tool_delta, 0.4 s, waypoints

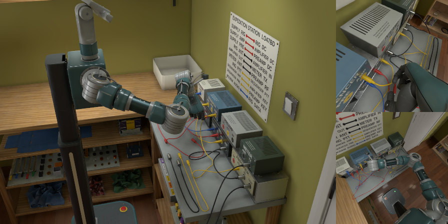R 153 879 1453, 21 88 43, 29 36 -88, 11, tips 17 29 106, 18 65 108, 6 44 72, -10 40 62, -22 40 55. Base. Camera 1031, -1 51 86, 100 1 0

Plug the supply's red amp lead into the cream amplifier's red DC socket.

R457510496512489445500t501500500i500501500m500500502r500500503l501498502 B500500500
